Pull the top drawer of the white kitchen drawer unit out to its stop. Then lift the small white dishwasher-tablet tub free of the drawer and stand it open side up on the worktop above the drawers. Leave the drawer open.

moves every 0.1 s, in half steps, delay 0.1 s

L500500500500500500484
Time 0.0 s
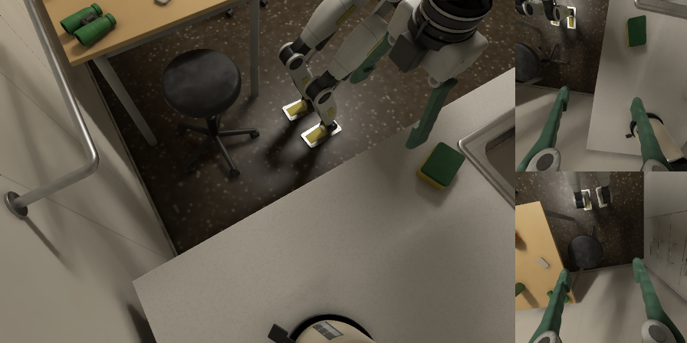C567 R493606440500600500550500414124e470526509 L555605323500600500551500414124e619521361

L497518497494502508500e528510498
L493544496485504520468e569530491
L489562494481506527500e592556478
L483564494478508529468
L477564494477510531500
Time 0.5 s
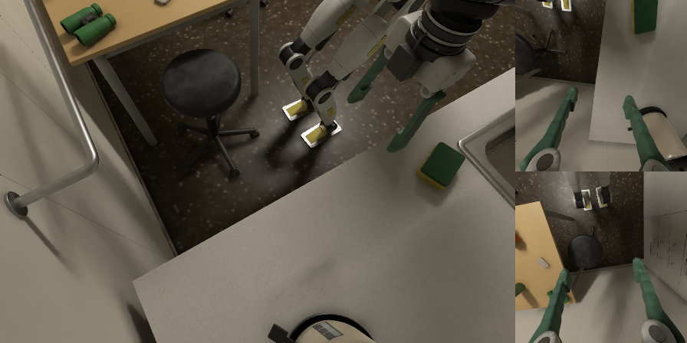C567 R493606440500600500550500414124e470526509 L552618322481597486547496412076e635531357

L473562495477510531480
L470560495477510528500
L470558495475510526475
L466558497475512526500
L460558496474512525488e533588479
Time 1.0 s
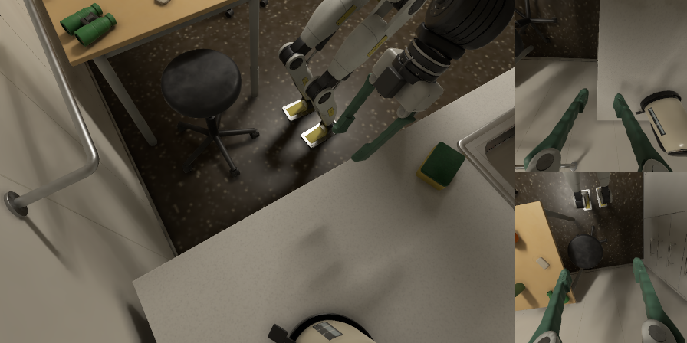C567 R493606440500600500550500414124e470526509 L544634321455584469539488409041e651557349

L456560495473512524500e519570485
L451558498471512522500
L443558499470512521500
L438562499467510518500
L432566499467508512500
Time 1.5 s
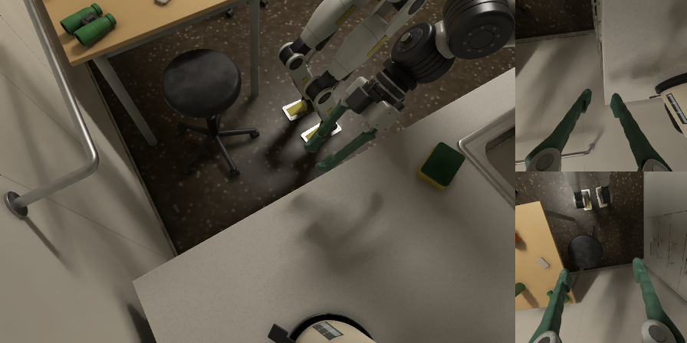C567 R493606440500600500550500414124e470526509 L531648320439566456534472410040e650576343

L429566501469504508500
L431564500472500502500
L439560497476494495500e434636475
L442556495478490491500e423620483
L445556486476488487500e414608491
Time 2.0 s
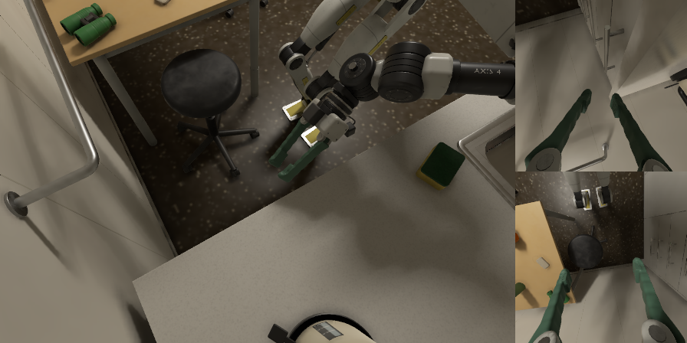C567 R493606440500600500551500414124e470526509 L513664320439554441534451420040e634610335

L450564476476484481500e408602500
L461562471478482480500e414576500
L472552468481482480500e422536494
L482546467482484481500e425508489
L487540463482486484500
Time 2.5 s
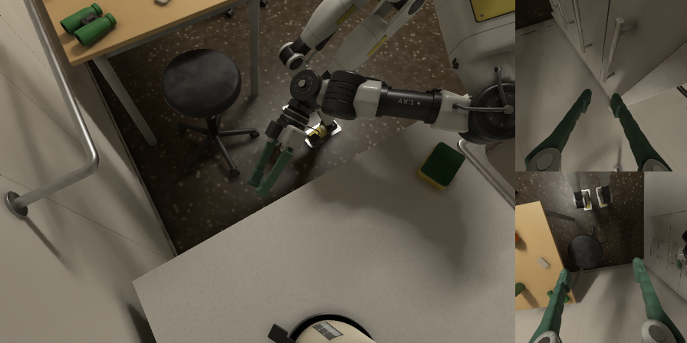C567 R493606440500600500550500414124e470526509 L503679313458550424534431436040e612625334

L489538460482486484500
L493526470489490488500
L500516489
hold
L503502500500500500500
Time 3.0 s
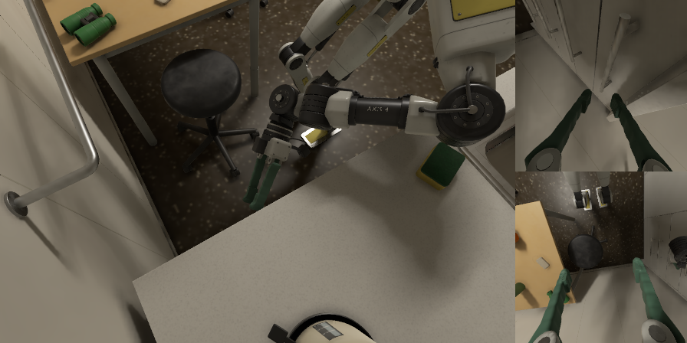C567 R493606440500600500550500414124e470526509 L502685307467546418533424444040e602624333

hold
hold
L499512479500500500490
L498524458
L498530449
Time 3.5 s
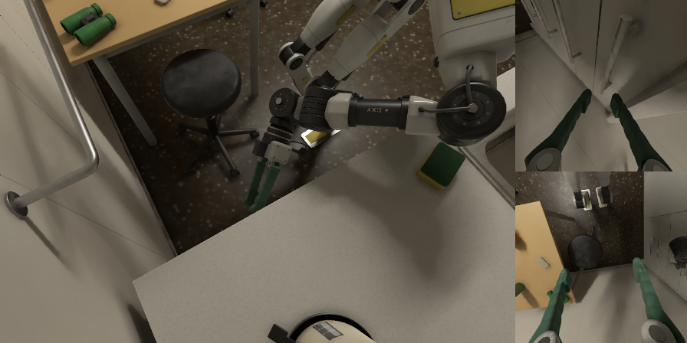C567 R493606440500600500550500414124e470526509 L502688301467546417533423445030e601622332

L497530453
L498524460
L499518470
L502510484
hold
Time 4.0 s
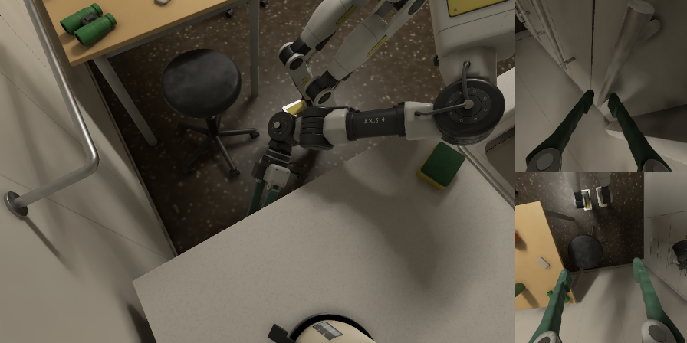C567 R493606440500600500550500414124e470526509 L501693293467546417533424445030e599620331

hold
L500500500500500500470
L500500500
hold
hold
hold
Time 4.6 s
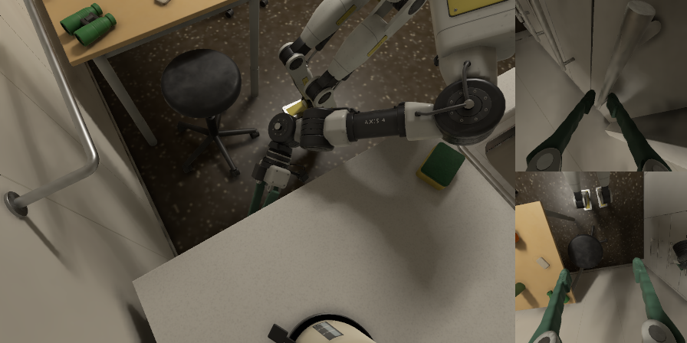C567 R493606440500600500550500414124e470526509 L502693293467546417533424444013e599620331

hold
hold
hold
hold
L490498518
L477498539
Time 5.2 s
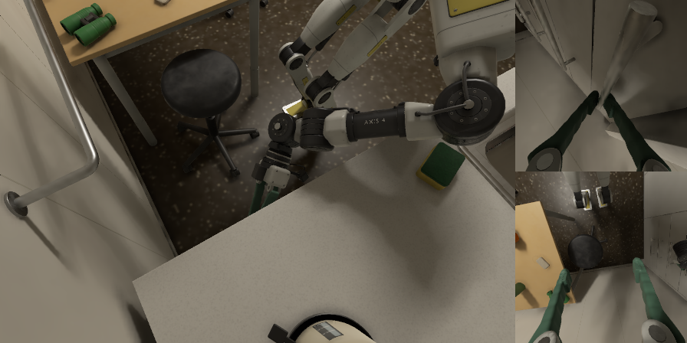C567 R493606440500600500550500414124e470526509 L501693293467546417533424444011e598620331

L459498570
L443498597
L434498610
L439498604
L442498598
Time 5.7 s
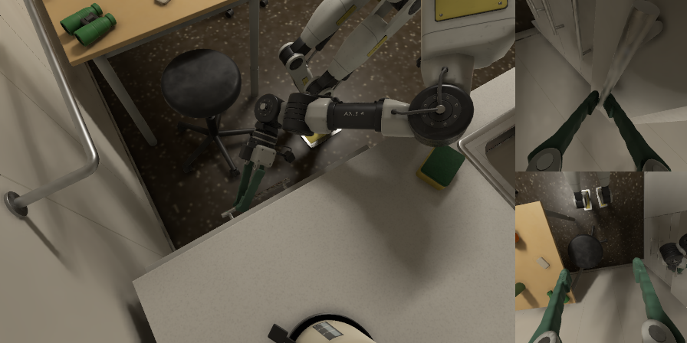C567 R493606440500600500550500414124e470526509 L489693314468546417533423445011e586630336

L442498598
L440498602
L439498604
L439498604
L440498602
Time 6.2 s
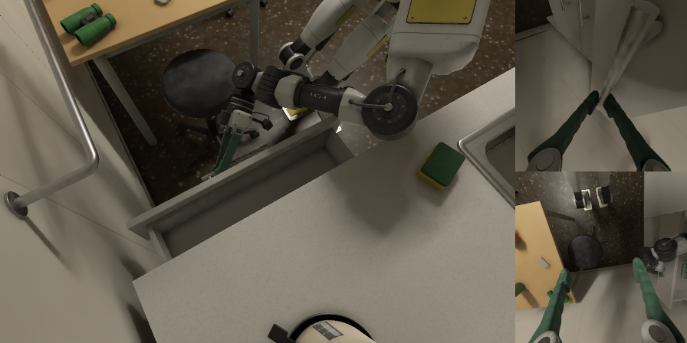C567 R493606440500600500550500414124e471526509 L476693336469546417533423445011e567640347

L442498601
L440498602
L440498602
L439498604
L440498602
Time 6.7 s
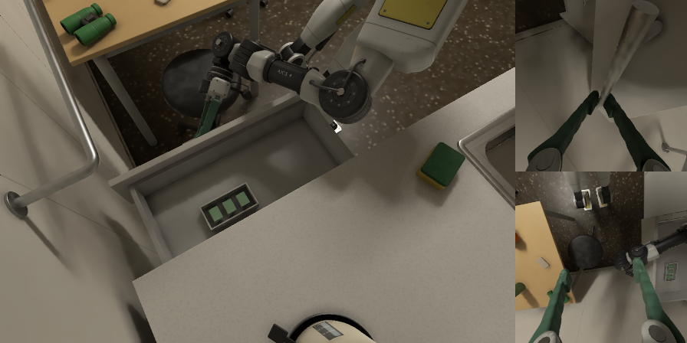C567 R493606440500600500550500414124e471526509 L462693361469546417533423445011e548645363

L440498602
L442498601
L442498598
L447498590
L455498577
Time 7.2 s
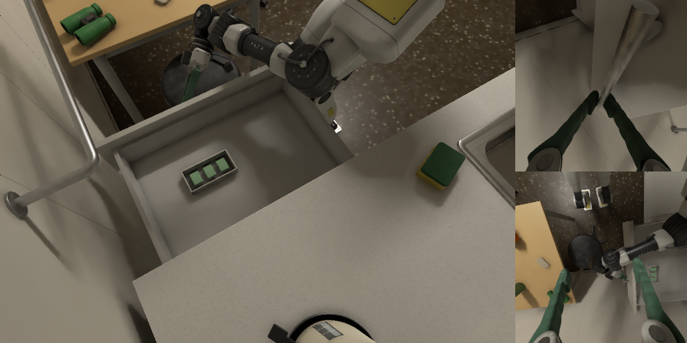C567 R493606440500600500550500414124e471526509 L446693388468546417533423445011e532647384

L465498559
L475498543
L487498524
hold
hold
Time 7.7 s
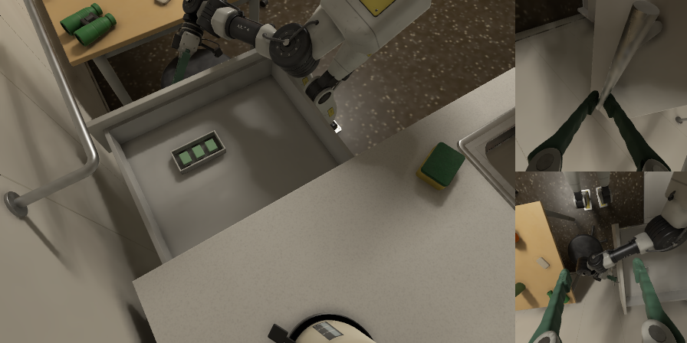C567 R493606440500600500550500414124e470526509 L441693396469545417533423445011e527646393

hold
L494498511503502500523
hold
hold
hold
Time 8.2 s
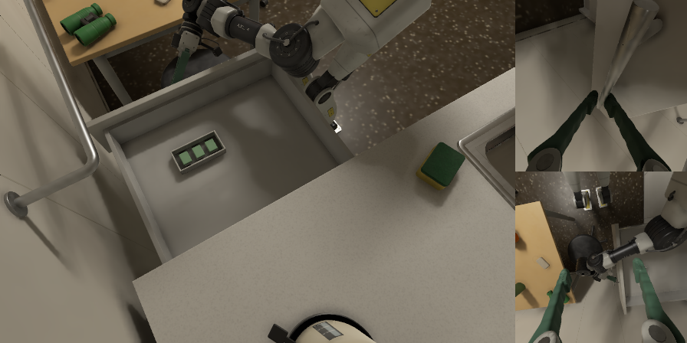C567 R493606440500600500550500414124e470526509 L440693397468546417533424444031e527646393

hold
hold
L499496501
L488478517500502503500
L480452528501506507500
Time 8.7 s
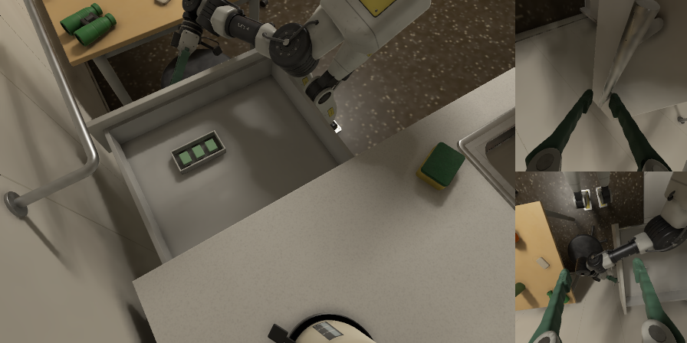C567 R493606440500600500550500414124e470526509 L440692398468546418533424444034e526646394

L477428528503512514500
L480414514507516521500
L487414501509520527500
L493420490509520527500
L498428480509520527500
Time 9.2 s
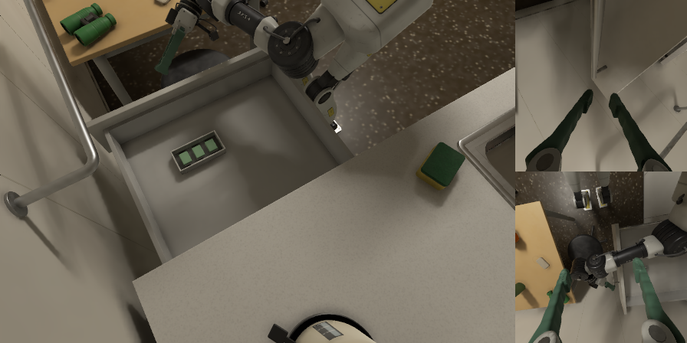C567 R493606440500600500550500414124e470526509 L435670402447543427538435434034e527638381

L502434473512522527500
L509440469514522526500
L513444465514520526511
L518448461515520527500
L522456454518520524522
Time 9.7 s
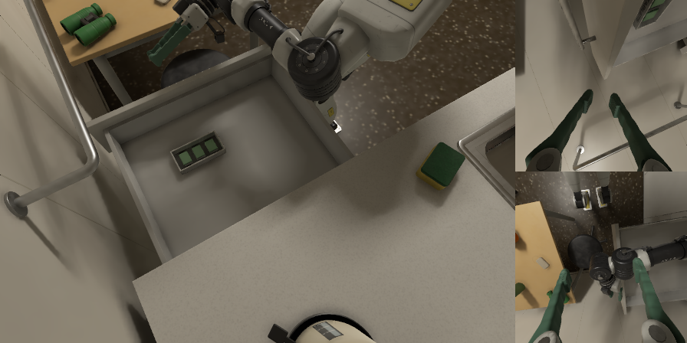C567 R493606440500600500550500414124e470526509 L437656394426536443538451421034e539625357

L532466447521520522500
L542480440524520519527
L554502435527516510500
L561524430530512502516e629480432
L566546433531508495500e631512449
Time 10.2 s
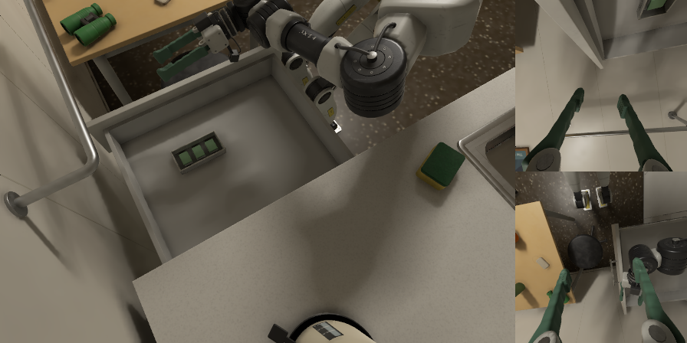C567 R493606440500600500550500414124e470526509 L450652378413534465529478407077e565608336

L563556436528504489518e614512465
L562568443527498482500e585506479
L556572446526494478515e557492487
L549572453525490474500
L542568457520486472500
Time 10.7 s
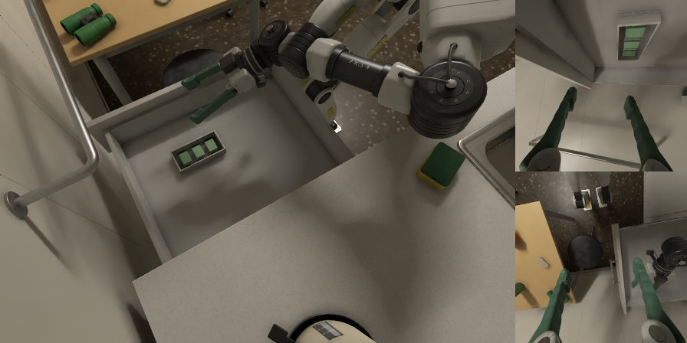C567 R493606440500600500550500414124e470526509 L465667364419552473529496404104e585609330

L532560464518482472500
L522552471516480471500
L512542478513476471500
L505530482509476475500e419480520
L499516490505482482500
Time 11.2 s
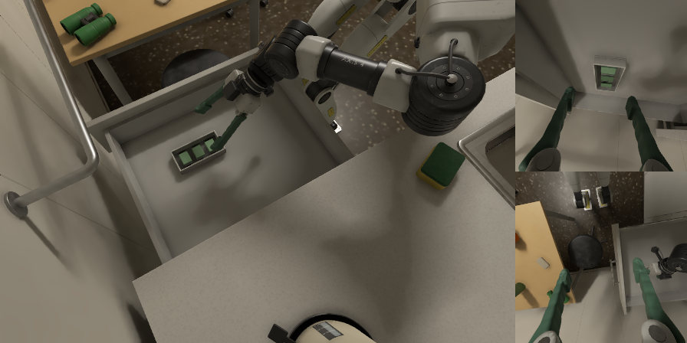C567 R493606440500600500551500414124e471526509 L472682355441575470547501412104e574606332

L499506496502490490500
hold
hold
hold
hold
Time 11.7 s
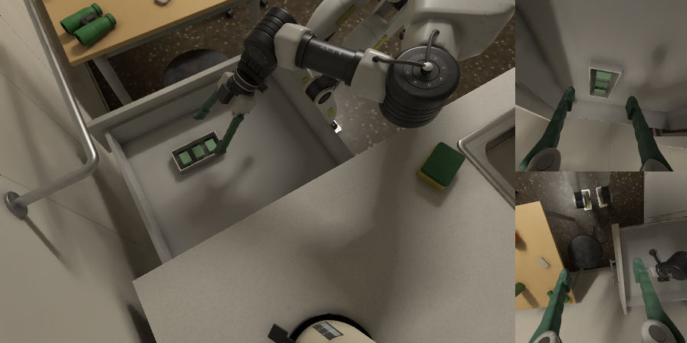C567 R493606440500600500550500414124e470526509 L472682355446578468551500414104e569605334

L479522490
L462546478500500500495
L457556475
L459550478500502500486
L466538482
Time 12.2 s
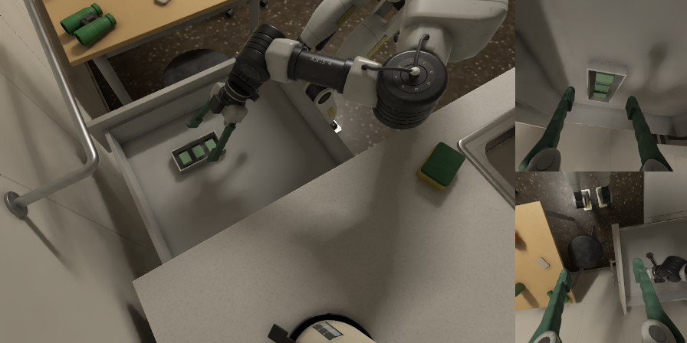C567 R493606440500600500550500414124e470526509 L464691351446578468551500414097e566611336

L476528487e493510504
L486514491e496500501
hold
hold
L501500501500500500468
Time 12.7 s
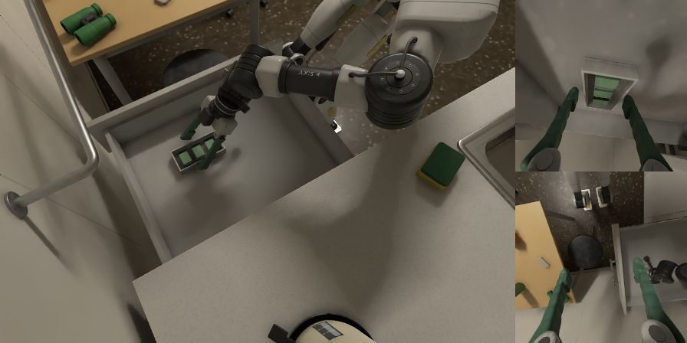C567 R493606440500600500550500414124e470526509 L460696348446578468550500413090e565612337

hold
hold
hold
hold
hold
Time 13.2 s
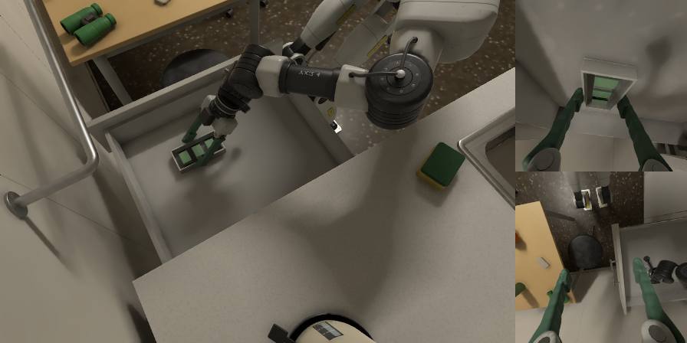C567 R493606440500600500550500414124e470526509 L460696348446578468550500413068e565612337

hold
hold
L503478494
L509454486
L518434472
L526428461500500500500
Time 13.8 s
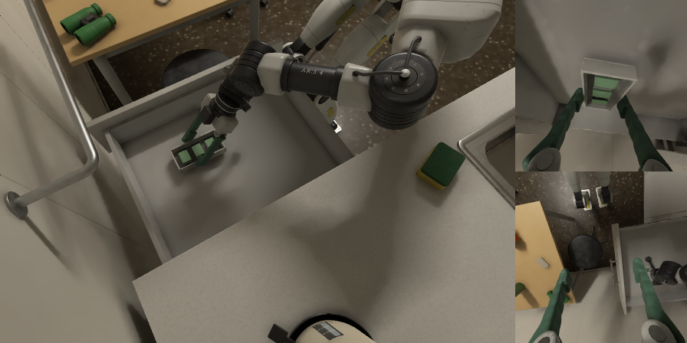C567 R493606440500600500550500414124e470526509 L462688345446578469550500413068e568608335

L535422447e551452476
L541424439e558452477
L544426433e564458480
L545430432e568464481
L548436429e571470484
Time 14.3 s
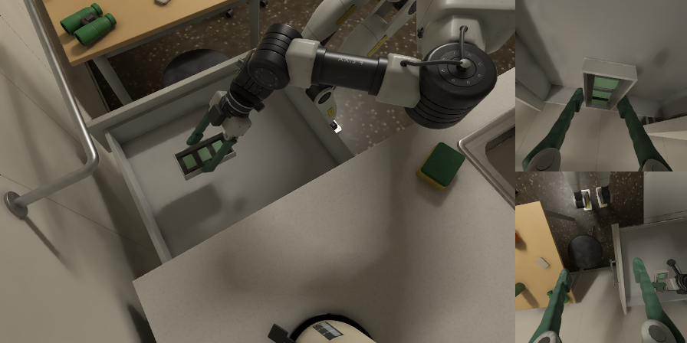C567 R493606440500600500550500414124e470526509 L473669329445578468550500413068e584597329

L549440427500500500500e568474490
L550444425e569476491
L552448422e565482496
L554452420e567484497
L557460418e559488501
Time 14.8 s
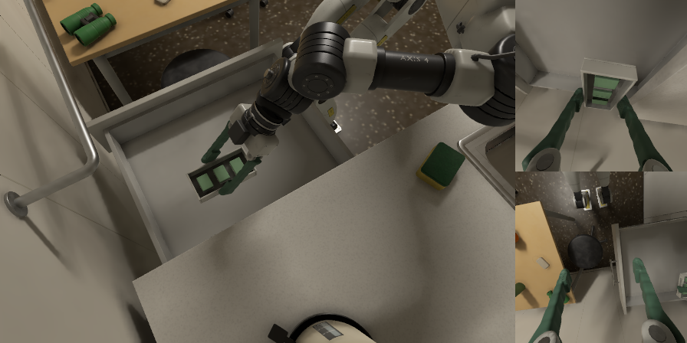C567 R493606440500600500550500414124e470526509 L487654309445578469550500413068e602592327

L558470416e561492503
L562480415e559496504
L562490415e552500505
L561500416e545502507
L555510425
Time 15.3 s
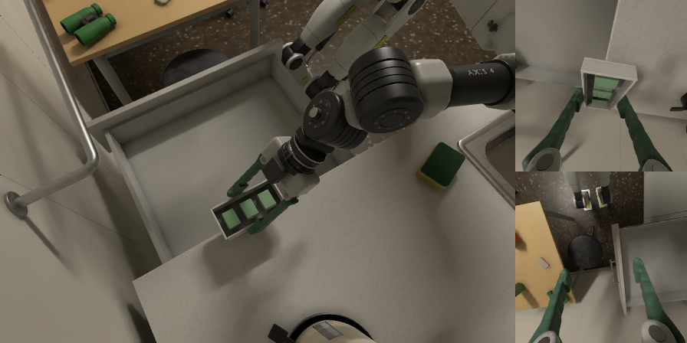C567 R493606440500600500550500414124e470526509 L503650287445578469550500413068e616591329

L548518434
L538526453
L525524468
L512514483
L503504494
